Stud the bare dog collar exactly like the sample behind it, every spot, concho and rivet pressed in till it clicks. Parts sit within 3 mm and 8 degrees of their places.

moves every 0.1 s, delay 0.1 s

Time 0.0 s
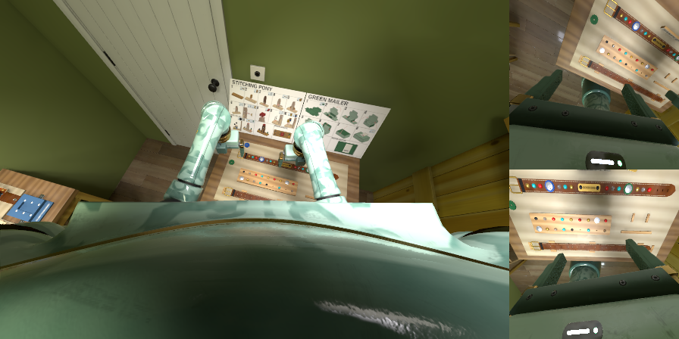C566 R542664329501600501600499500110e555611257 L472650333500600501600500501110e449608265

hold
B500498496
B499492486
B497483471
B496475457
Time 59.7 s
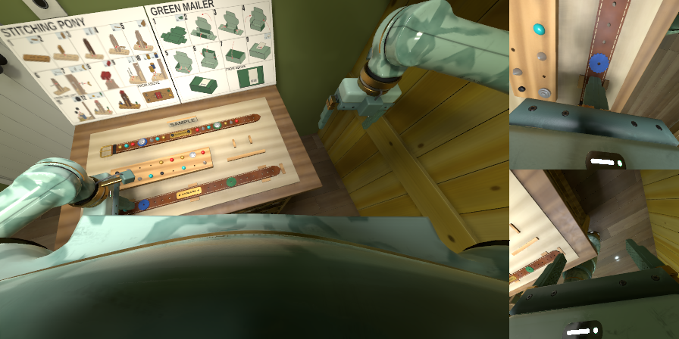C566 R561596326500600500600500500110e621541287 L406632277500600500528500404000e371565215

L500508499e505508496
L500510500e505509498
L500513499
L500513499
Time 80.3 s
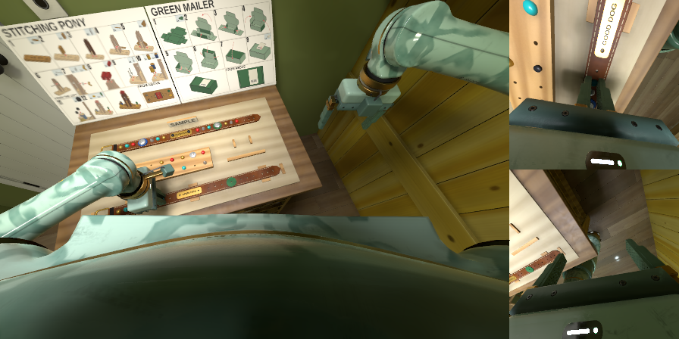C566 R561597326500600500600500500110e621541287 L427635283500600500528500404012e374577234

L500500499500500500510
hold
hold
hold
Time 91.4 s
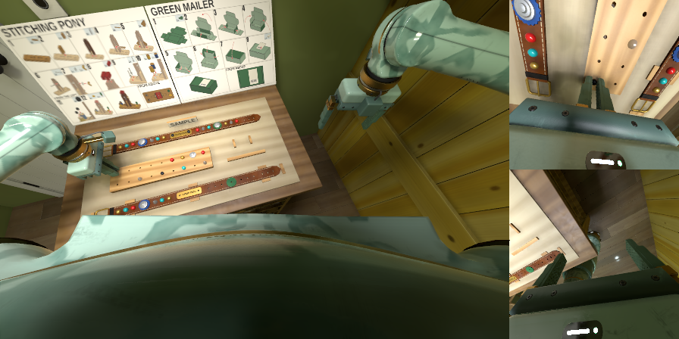C566 R561596326500600500600500500110e621541287 L386629305500600500528500404009e366560237

L529492490
L540496486
L547498484
L553500482e507519506
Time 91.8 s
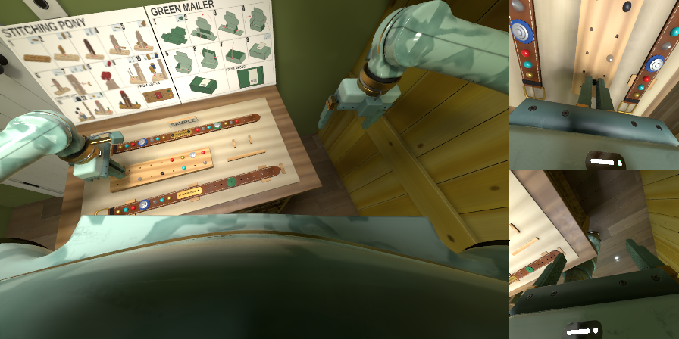C566 R561597326500600500600500500110e621541287 L399627301499600500528500404009e367561238

L554501481e512528507
L553501482e515531510
L554502482e518534513
L552504482e522535515
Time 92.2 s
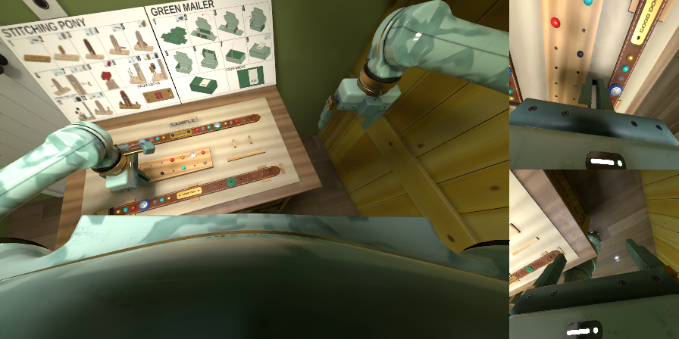C566 R561597326500600500600500500110e621541287 L419627294500600500528500404009e371570240

L545504485e522531514
L536503488e520525512
L521501493501500500500
L507500497
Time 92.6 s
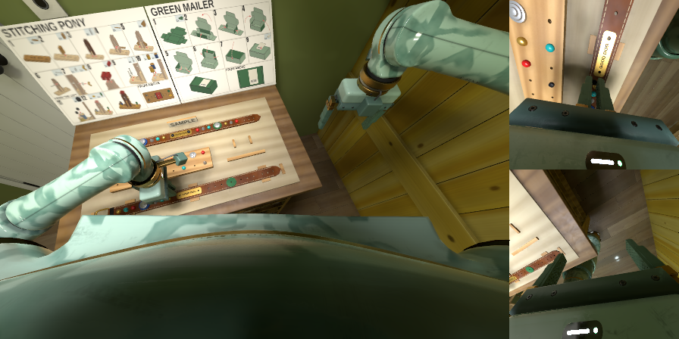C566 R561597326500600500600500500110e621541287 L440629287500600500528500404009e381585247

hold
hold
hold
hold
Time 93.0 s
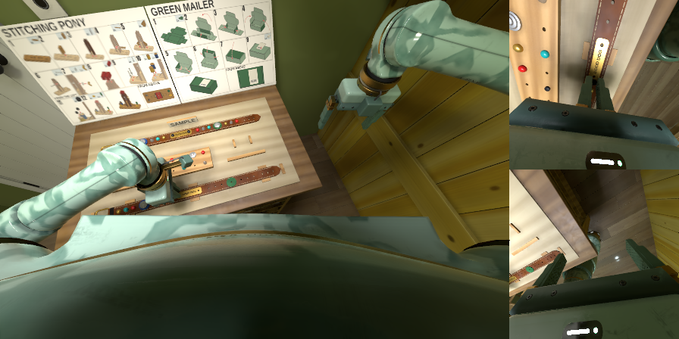C566 R561597326500600500600500500110e621541287 L440629287500600501528501404009e381585247

L500505500
L500510499
L500511499
L500509499
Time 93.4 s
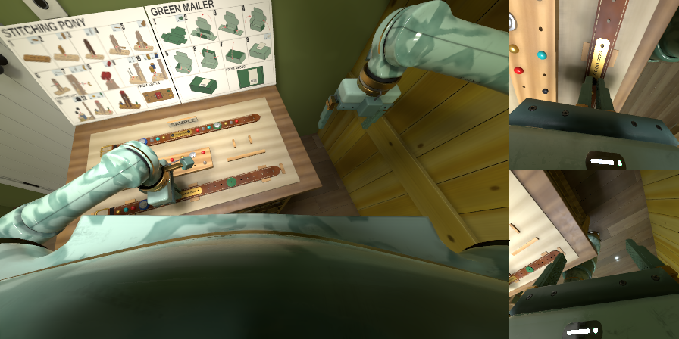C566 R561597326500600500600500500110e621541287 L440632287500600500528500404009e382586246

L500507500
L500507500
hold
hold
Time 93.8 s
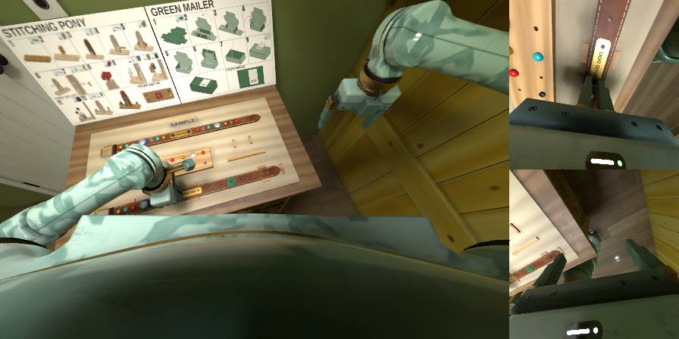C566 R561597326500600500600500500110e621541287 L440634287500600501528501404009e382587244

hold
L500502500
L500500500499500500512
hold
hold
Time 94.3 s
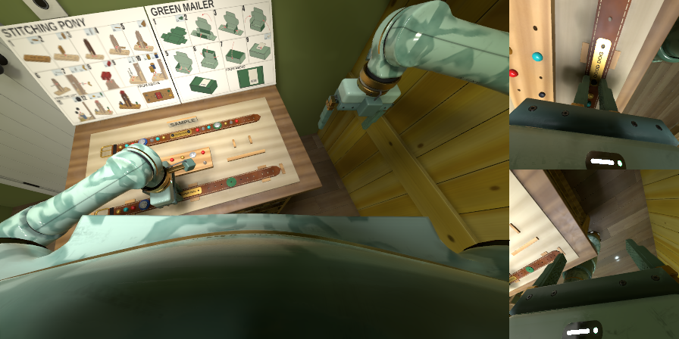C566 R561597326500600500600500500110e621541286 L440634287500600500528500404021e382587245

hold
L500498499
L500493500
L499488501
L494485506
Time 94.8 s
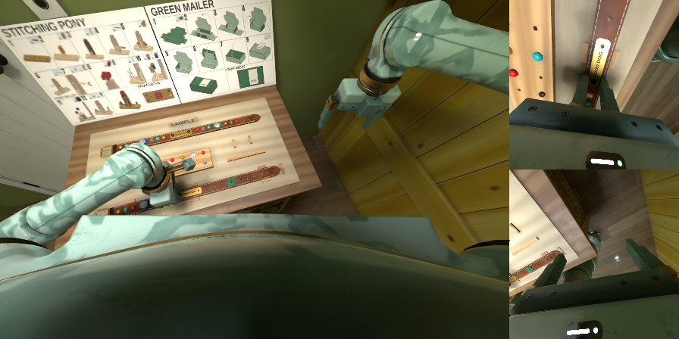C566 R561597326500600500600500500110e621541287 L440632287500600500528500404021e381585246

L488486513
L476491526e491488504
L468496535e493490502
L466500536e495493503
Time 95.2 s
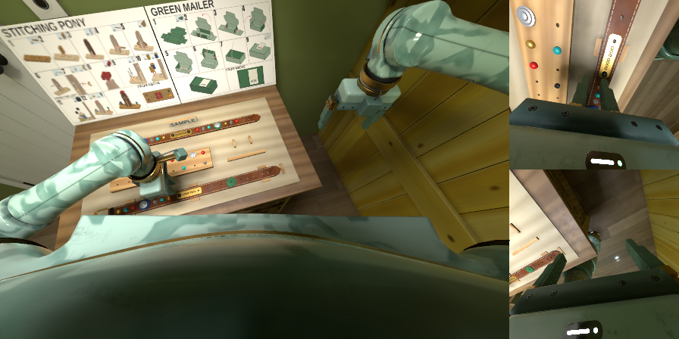C566 R561597326500600500600500500110e621541287 L433628295500600500528500404021e378581248

L471503531
L483503518
L494500507
hold
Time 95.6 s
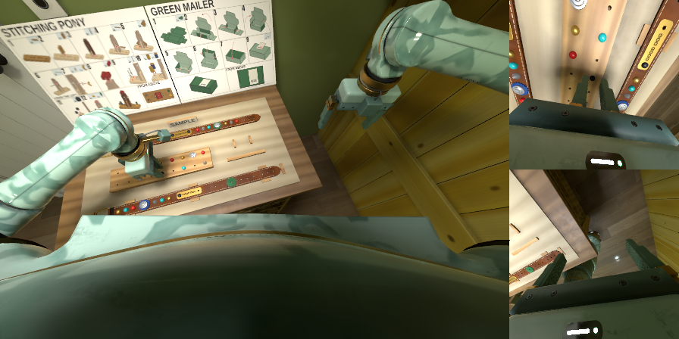C566 R561597326500600500600500500110e621541286 L423628305500600499528499404021e378579249

hold
L501506499
L501512499
L500511499
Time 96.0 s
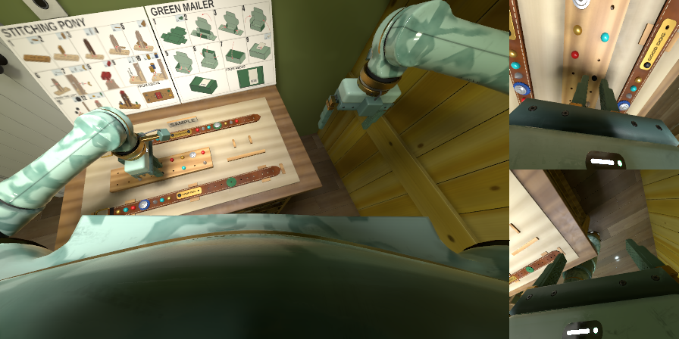C566 R561597326500600500600500500110e621541286 L423630305500600500528500404021e378581249

L500507499
hold
hold
hold
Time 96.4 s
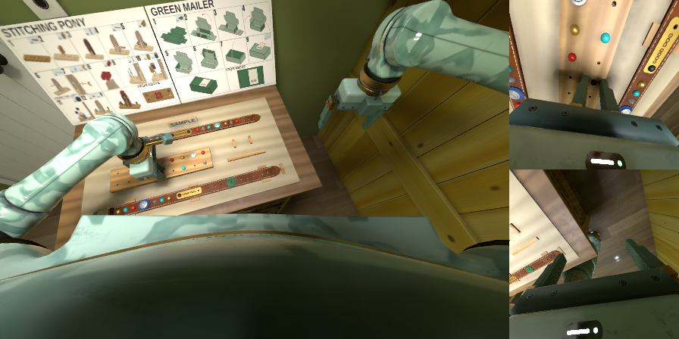C566 R561597326500600500600500500110e621541287 L423633305500600500528500404021e379582248

L500500500500500500479
hold
hold
hold
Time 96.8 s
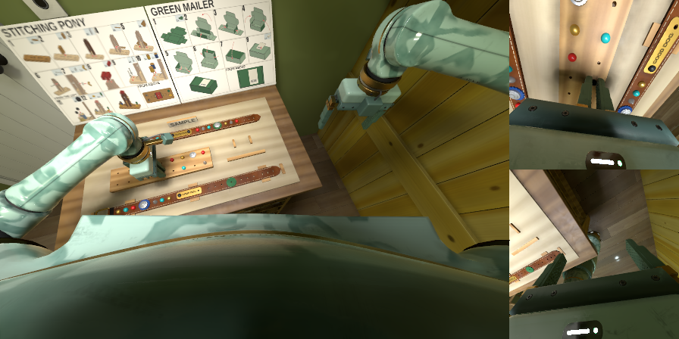C566 R561597326500600500600500500110e621541287 L423633305500600500528500404009e379582248

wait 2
L500493500
L501487499
L506486496
L514488493
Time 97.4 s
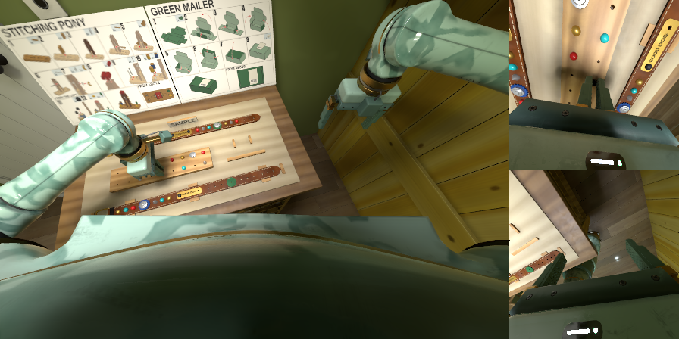C566 R561597326500600500600500500110e621541287 L424629305500600500528500404009e378580250

L523492490e506506507
L530497487e511512508
L534499484e513513510
L537500483500500499500e515514512
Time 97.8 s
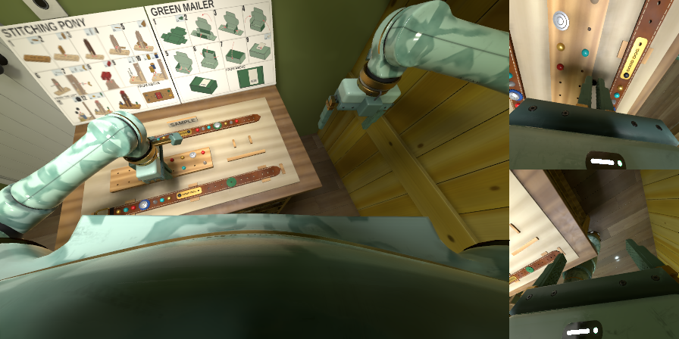C566 R561597326500600500600500500110e621541287 L436627300499600500528500404009e381583253

L538502483e518516512
L537504483e520516512
L533504485e520515511
L525503488
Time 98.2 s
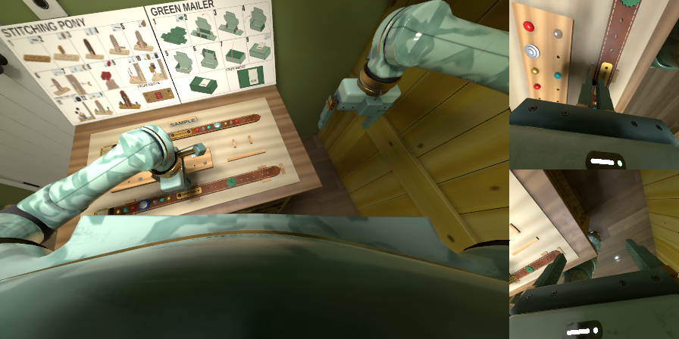C566 R561597326500600500600500500110e621541287 L451628293500600500528500404009e390590259

L514502493500500500500
L505500498
hold
hold
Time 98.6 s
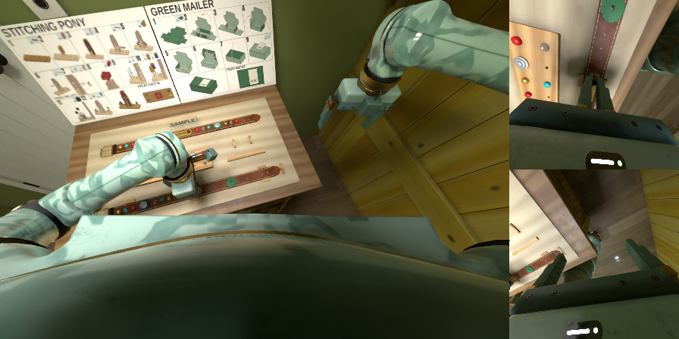C566 R561596326500600500600500500110e621541287 L455629291500600500528500404009e392591260

L500505499
L500510498
L500511499
L500509500
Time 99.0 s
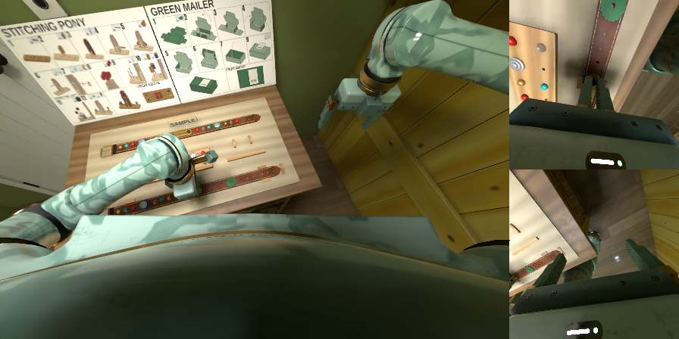C566 R561597326500600500600500500110e621541287 L455632291500600500528500404009e392593259

L500508500
L500507500
hold
hold
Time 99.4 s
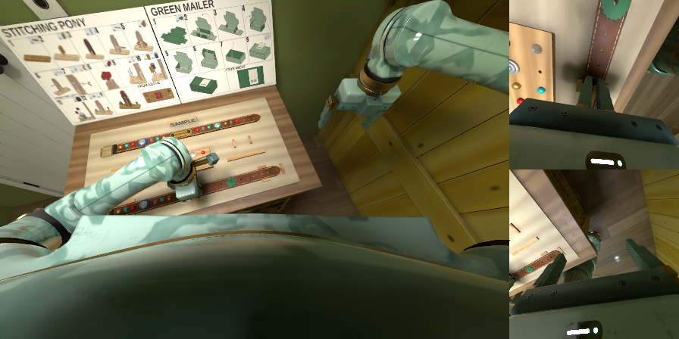C566 R561597326500600500600500500110e621541287 L455634291500600500528500404009e393594257

L500502499
L500500499500500500512
hold
hold
hold
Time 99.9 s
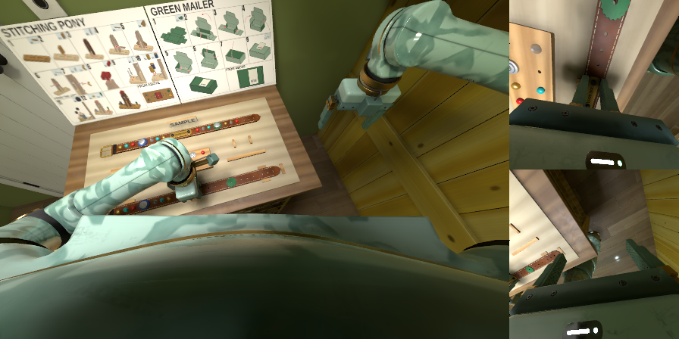C566 R561596326500600500600500500110e621541287 L455634291500600500528500404021e393594256

L500498500
L500493500
L499488501
L494486506e495493508
L488486513e493491506
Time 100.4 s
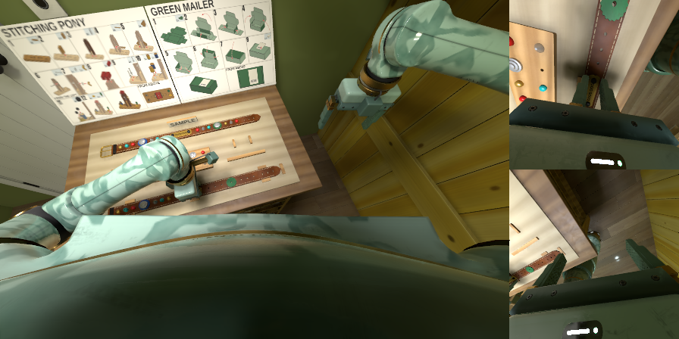C566 R561596326500600500600500500110e621541287 L454631291500600500528500404021e392592259

L481490520
L476495525
L472498528
L470499530
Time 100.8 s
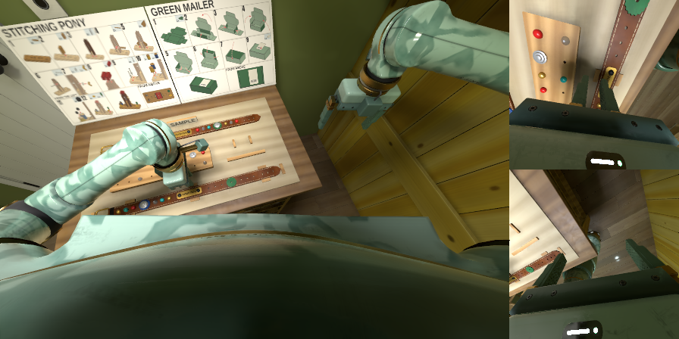C566 R561597326500600500600500500110e621541287 L447628299500600500528500404021e389589260

L469500531e495496499
L470502531500500500500
L474503527
L479502521
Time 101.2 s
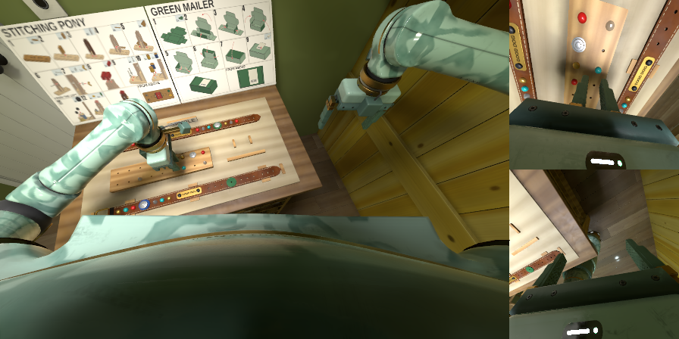C566 R561596326500600500600500500110e621541287 L433628313501600500528499404021e386586260

L488501512
L496500504
hold
hold
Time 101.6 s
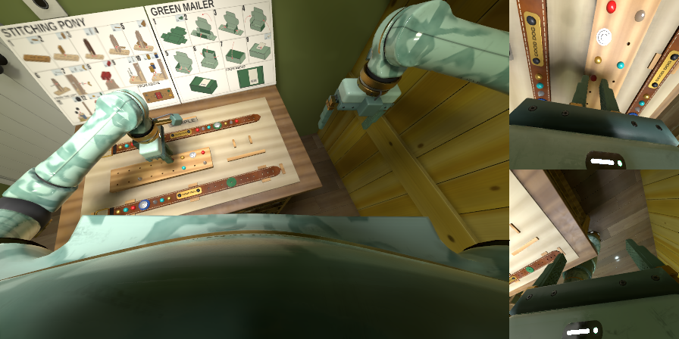C566 R561596326500600500600500500110e621541287 L429628318500600500528500404021e386585261

L500506500
L500512500
L500511500
L500507500
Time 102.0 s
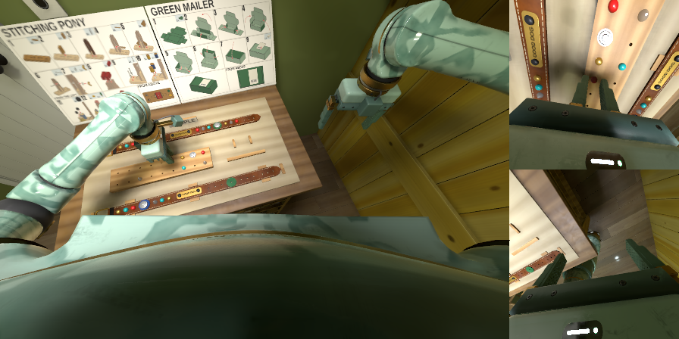C566 R561596326500600500600500500110e621541287 L429632318500600500528500404021e387587259

hold
hold
L500500499
L500500499500500500479
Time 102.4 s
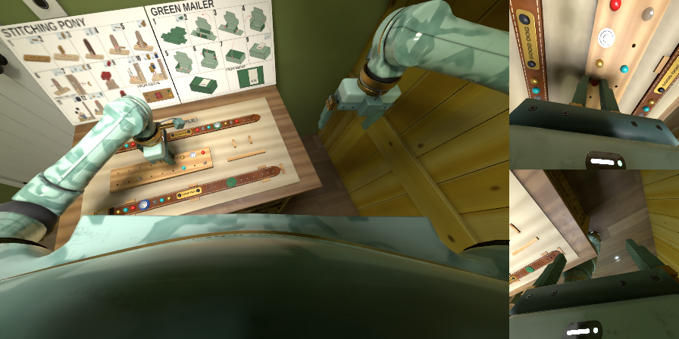C566 R561596326500600500600500500110e621541287 L429633318500600500528500404021e387588259

hold
hold
hold
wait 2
L500494500
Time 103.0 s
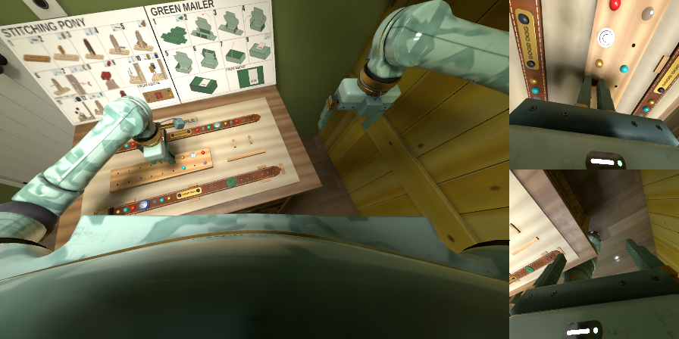C566 R561596326500600500600500500110e621541287 L429633318500600500528500404012e387588259

L501489499e499497503
L506487495
L513489490
L523492483
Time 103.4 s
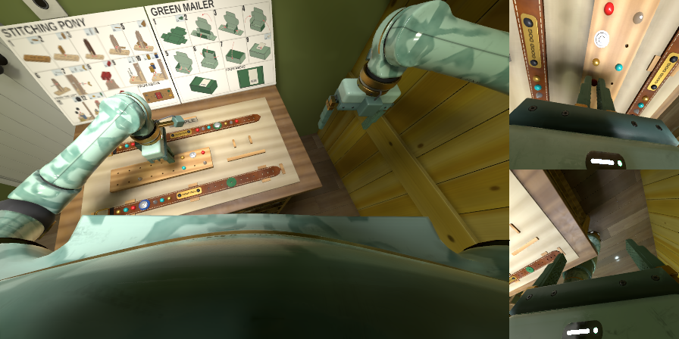C566 R561597326500600500600500500110e621541287 L431628316500600500528500404012e387586260

L531496477
L537499472e510508504
L541500470e514511505
L543502469e517512508
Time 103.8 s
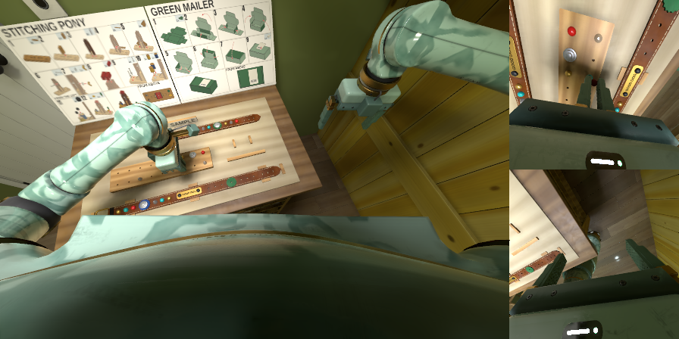C566 R561597326500600500600500500110e621541287 L444628307500600500528500404012e388587262

L540503470e519512509
L535504474
L529503478
L516502488
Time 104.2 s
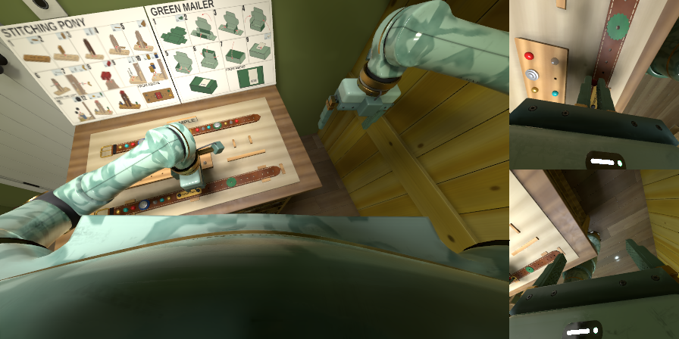C566 R561597326500600500600500500110e621541287 L460629295500600500528500404012e396592265

L505500496
hold
hold
L500506500
